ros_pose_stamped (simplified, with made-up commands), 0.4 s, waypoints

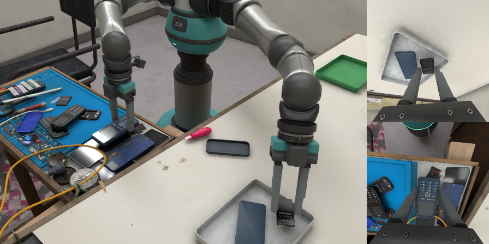R 471 128 44, 3 -3 -100, 0 100 -3, 55. L 472 619 79, 36 24 -90, -55 84 0, 33. Camera 912 733 606, -60 -52 -61, -65 76 0
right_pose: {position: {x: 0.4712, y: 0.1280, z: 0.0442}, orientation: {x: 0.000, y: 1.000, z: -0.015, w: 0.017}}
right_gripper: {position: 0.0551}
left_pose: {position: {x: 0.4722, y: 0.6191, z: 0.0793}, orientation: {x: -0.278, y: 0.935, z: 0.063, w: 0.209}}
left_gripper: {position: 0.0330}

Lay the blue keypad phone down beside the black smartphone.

right_pose: {position: {x: 0.4706, y: 0.1287, z: 0.0426}, orientation: {x: -0.001, y: 1.000, z: -0.014, w: 0.017}}
right_gripper: {position: 0.0455}
left_pose: {position: {x: 0.4726, y: 0.6190, z: 0.0796}, orientation: {x: -0.278, y: 0.935, z: 0.063, w: 0.210}}
left_gripper: {position: 0.0301}
